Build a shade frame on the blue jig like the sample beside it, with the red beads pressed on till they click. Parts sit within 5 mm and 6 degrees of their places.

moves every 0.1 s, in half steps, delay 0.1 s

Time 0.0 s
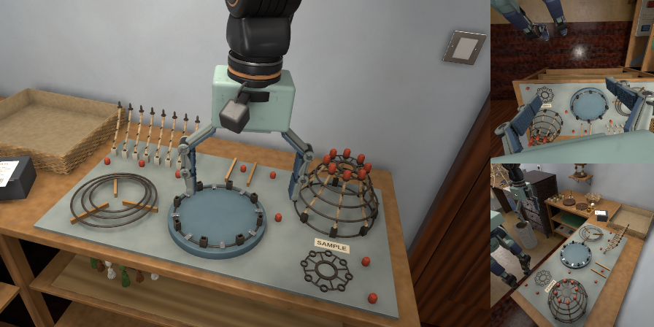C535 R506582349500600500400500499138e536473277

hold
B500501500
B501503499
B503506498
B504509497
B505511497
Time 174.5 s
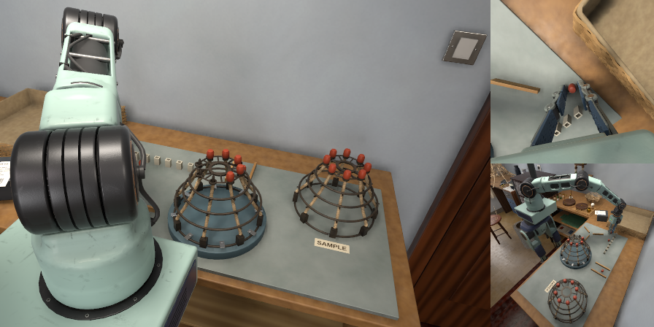C535 R403662478501600499428501570022e435549409

hold
hold
hold
R500498500
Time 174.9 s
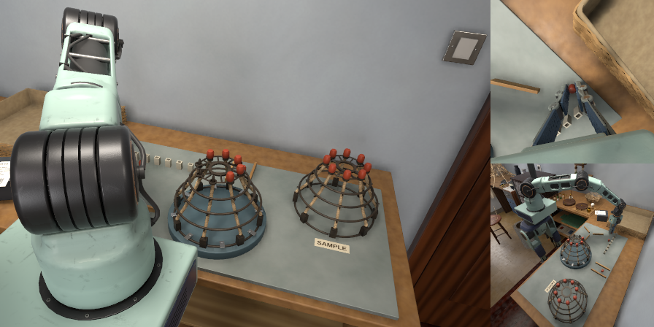C535 R403662478501600500428501570017e435549409

R500488500
R502474500
R507458495
R517448488
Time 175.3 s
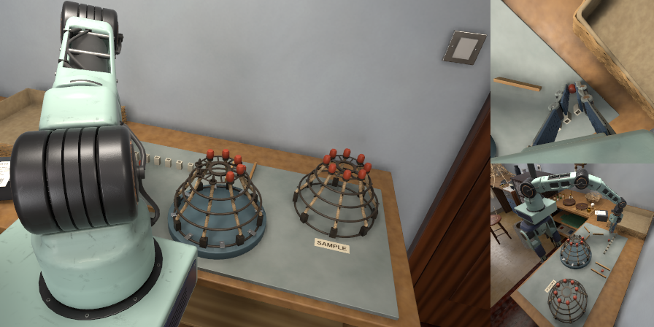C535 R403658478501600500428500570016e435546409

R541438473
R565436455
R580436446
R585442441e562404468
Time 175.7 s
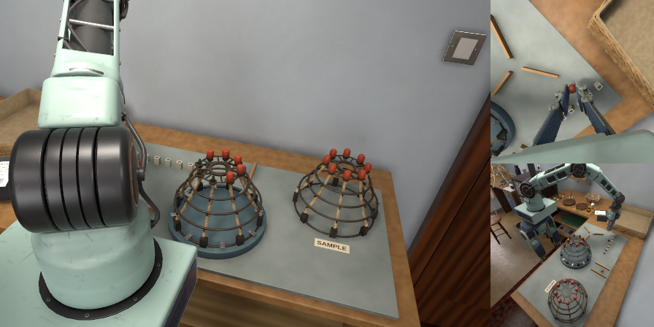C535 R416643469500600501428500570016e444522403

R589446438
R589448438
R591448438
R591448438
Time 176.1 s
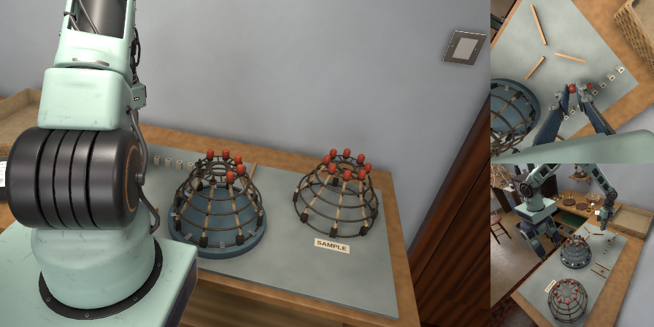C535 R436631456500600501429500570016e457503394

R591448438
R591448438
R591448438
R591446438
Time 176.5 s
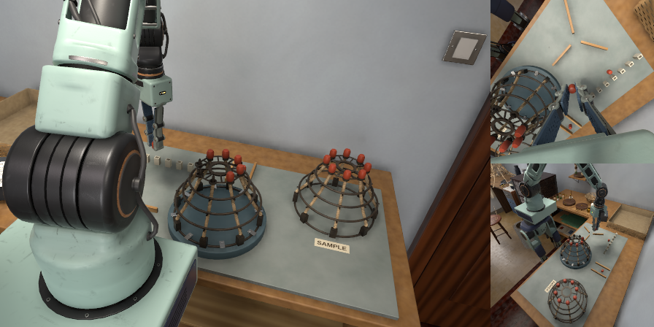C535 R456620442500600500429500570016e467489380

R591448438
R591450438
R583456443
R571466453
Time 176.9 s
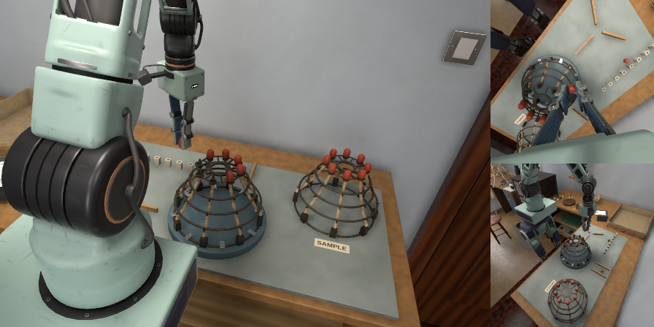C535 R475609428500600500429500570016e474480364

R550486467
R530506480
R513520492
R504524498
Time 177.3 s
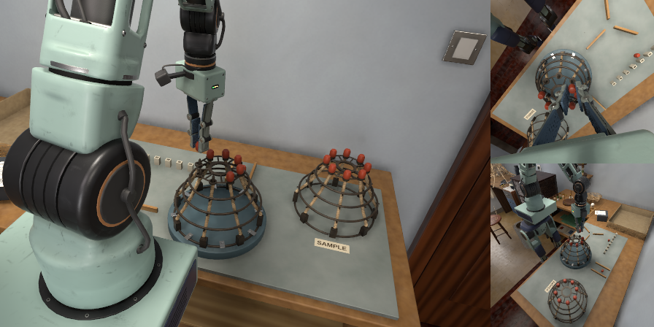C535 R483609423500600499429500570016e475478361

R500520500
R500512500
hold
hold
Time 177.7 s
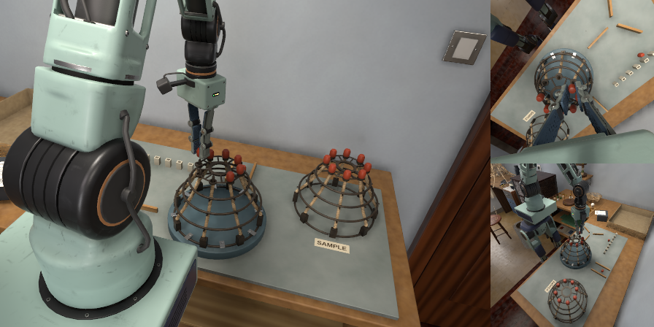C535 R483612423500600499429501570016e476479363

hold
R498506502
R496512502
R496514502
R500514500
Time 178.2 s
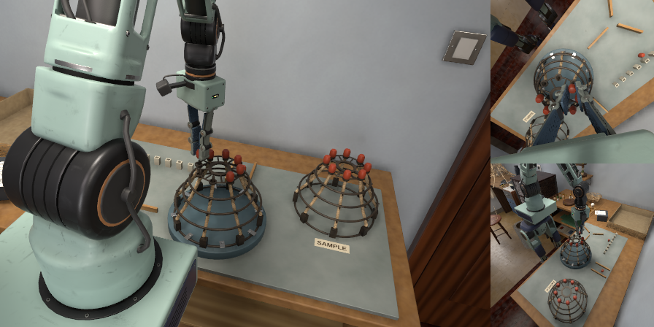C535 R482613424500600499429501570016e476480364

R500516500
R498518500
R498518500
R498518500
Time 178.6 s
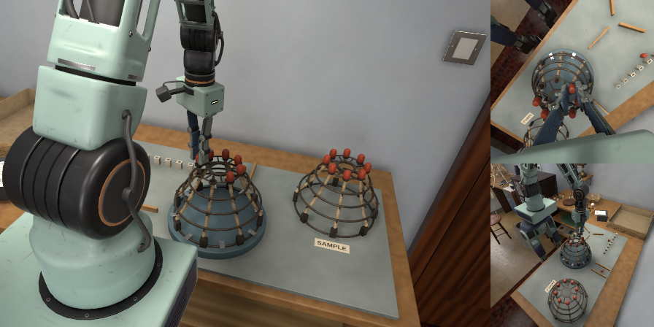C535 R482617424500600499428501570016e477481366

R498520498
R496526499
hold
hold
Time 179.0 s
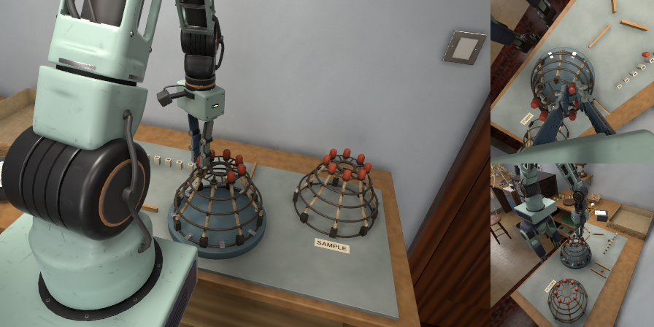C535 R483619423501600500429501570017e477482368

hold
R494506501
R494496501498498502512
R494496499
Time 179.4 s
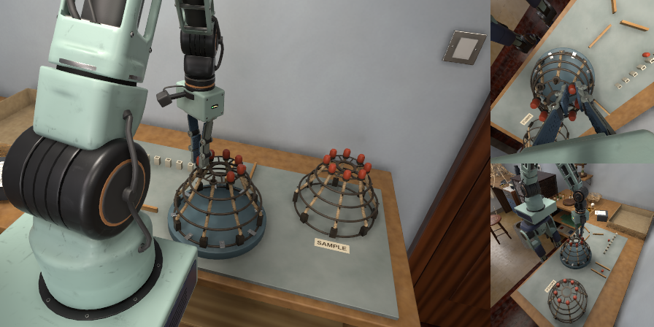C535 R483618424501600499428501570017e477482367

R498496498
R500498500
R500496502
R500486500
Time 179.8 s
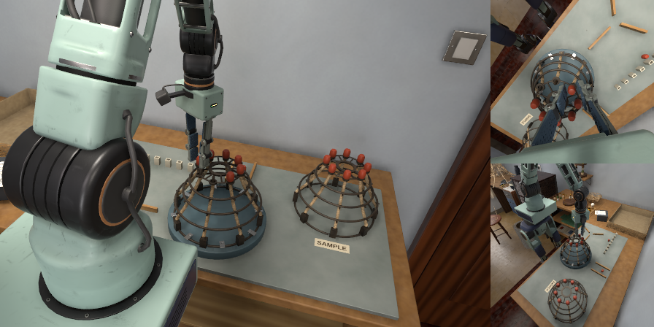C535 R482618423500600499428501569029e477482367

R500474500
R499466504
R491466511500498500500
R472482530500492500500
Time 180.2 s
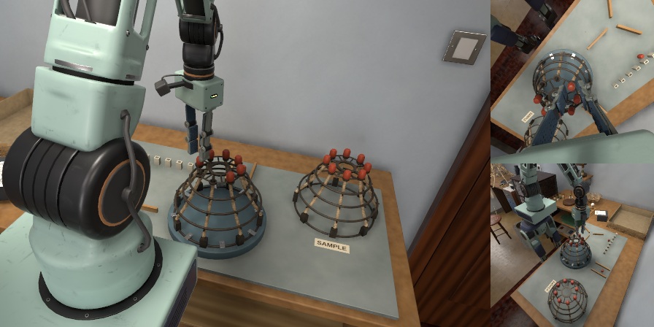C535 R481611425500600499428500569029e475479363

R450502551500484500500e498518534
R432522571500478500500
R424536580500476500500
R418546583500476500500
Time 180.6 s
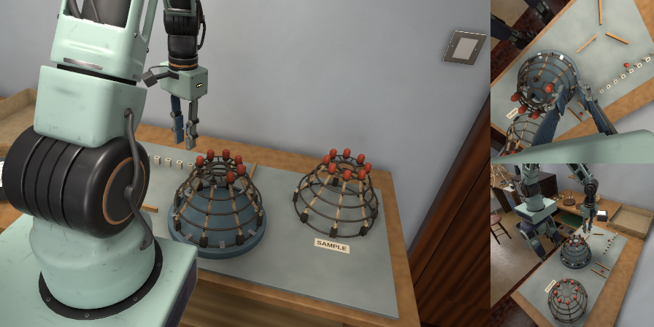C535 R470613436500600499420501559029e475483370

R420548583500476500500
R422552581502476502500
R422556581502476502500
R424560580502478500500
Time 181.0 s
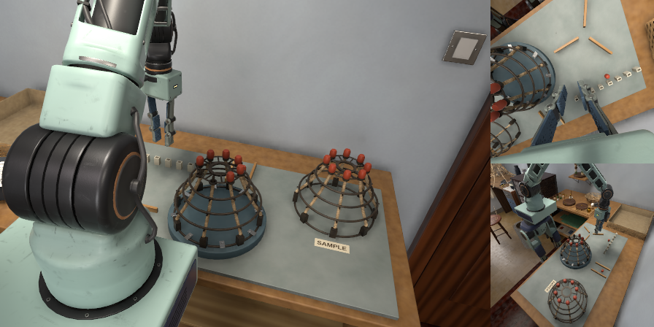C535 R453624454500600498410501544029e469496388

R425564578502478500500
R429570576504480501500
R434574571504482501500
R447578555502488502500
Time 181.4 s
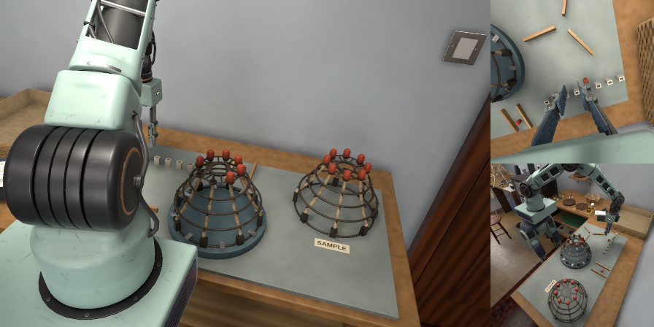C535 R437638471501600498404501529029e460516402

R464576537502492500500
R484558518
R497538506
R502522502
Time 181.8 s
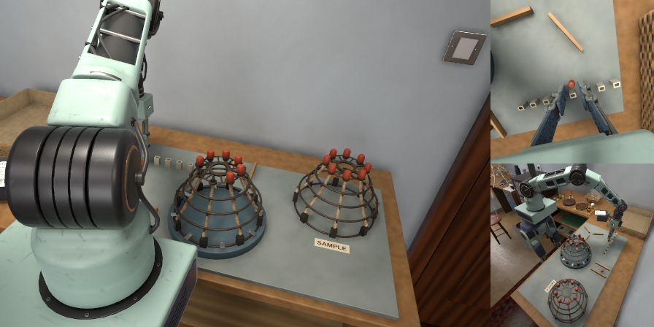C535 R430654478501600499403502524029e454535410

R502512502
R500506500
hold
hold
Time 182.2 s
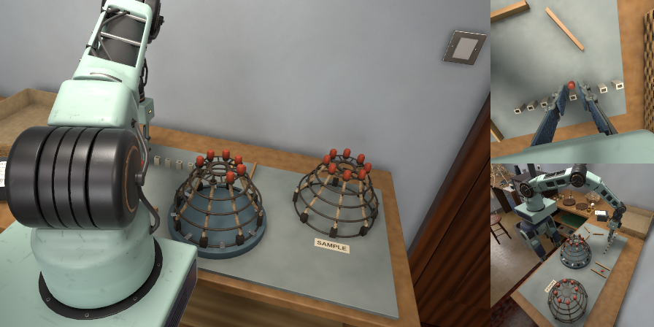C535 R430655478501600499403501524029e454536410

R504506499
R506516501
R504524499
R500528500
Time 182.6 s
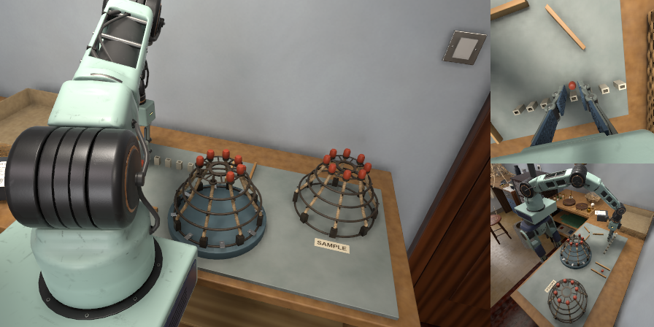C535 R431657478501600499403501524029e454537410

R500524500
R500516500500500502471
hold
R500502500
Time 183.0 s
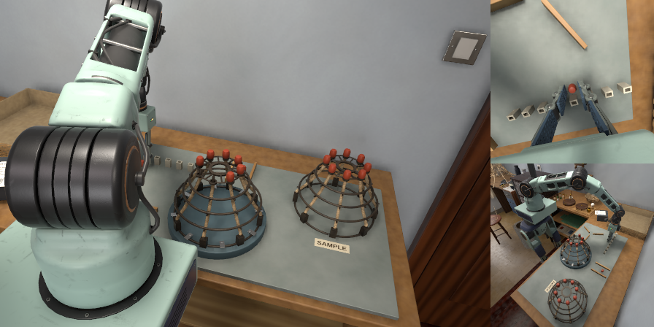C535 R431662478500600499403500524021e454540411

hold
hold
hold
R500498500
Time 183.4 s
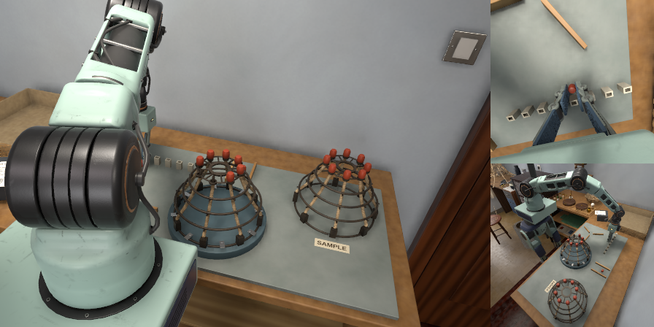C535 R431662478500600499403500524018e454541411

R500488500
R502474498e507478495
R505452493e513460490
R512434486e518440484
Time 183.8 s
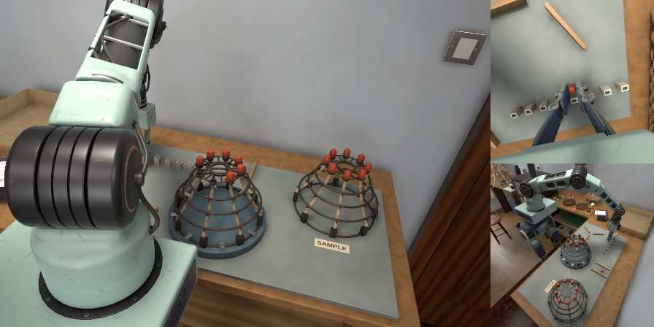C535 R431658478500600499403500524017e454538411

R528422464e527416472
R545418444e537398459
R560418430e544396450
R565424425e545402442
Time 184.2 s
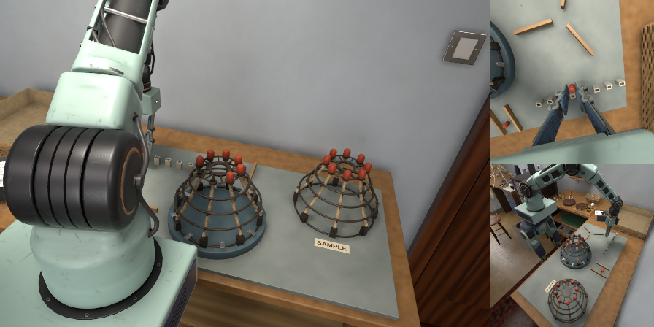C535 R440639467500600501403500524017e463514402

R565432421e543414438
R566434419e542418432
R570436417e539424426
R570440417e535432423
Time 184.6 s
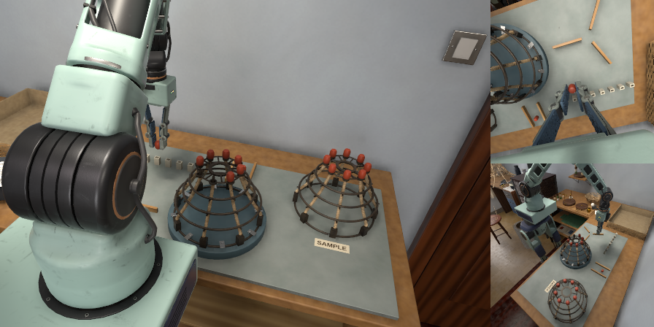C535 R455624449500600500403500524017e472495386

R570444417e528438420
R570446417e524444416
R574448412e519448413
R574452412
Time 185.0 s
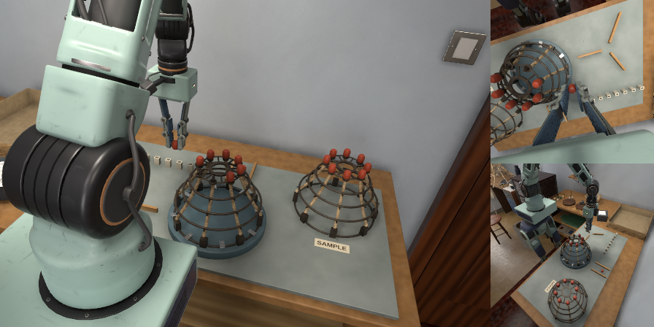C535 R470612430500600500403500524017e477482367

R569462421498500498500
R560474432
R542492450
R526510470
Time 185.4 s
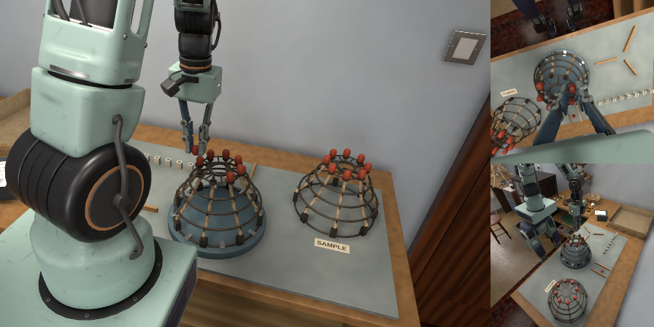C535 R482606416500600500403500525017e477476354

R511524489
R504526498
R500520500
R500512500
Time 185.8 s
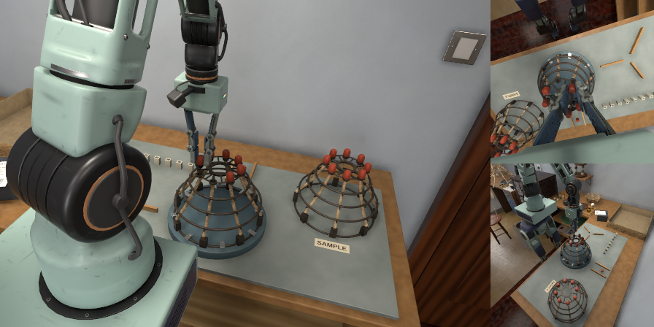C535 R484611414500600499403501525017e479476355

R500506500
hold
hold
R498504500
R498510500
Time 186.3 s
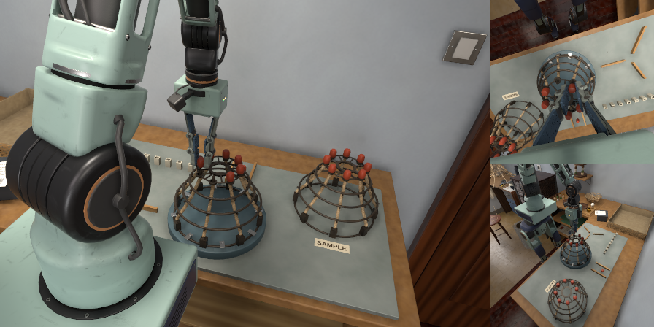C535 R484612414500600499403501525017e479477356

R498514500
R500514500
R500516500
R498518500
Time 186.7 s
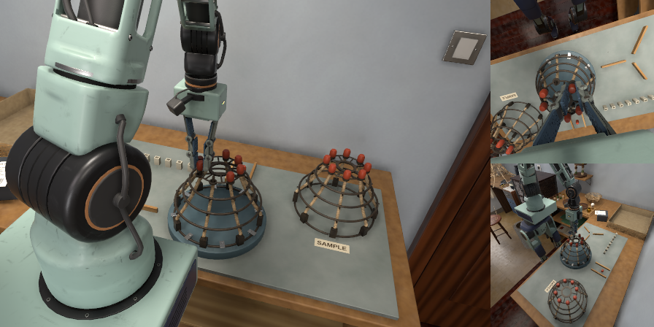C535 R484615414500600499403501524017e480478358

R498520500
R500520498
R498520498
R496524497
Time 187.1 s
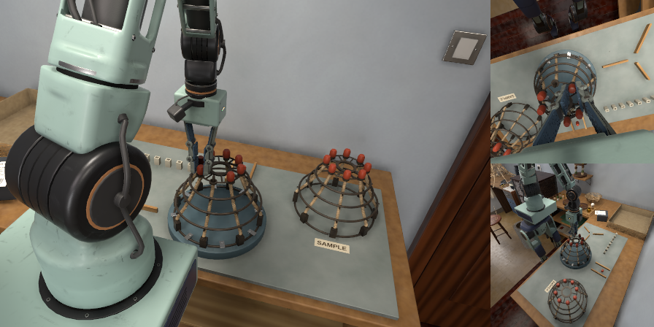C535 R484618414501600500403501525018e481479361

R496524497
hold
hold
R496504497
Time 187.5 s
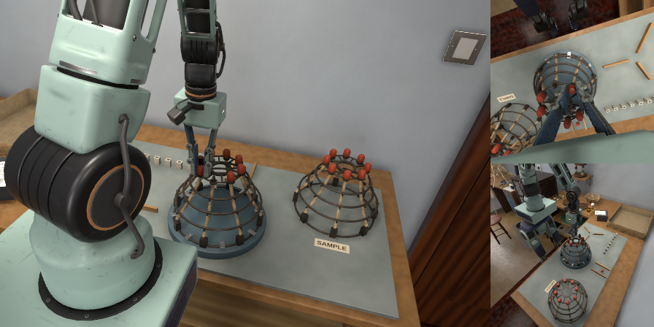C535 R484619414501600500403501525018e481480361

R496494497498500502511
R498492498
hold
hold
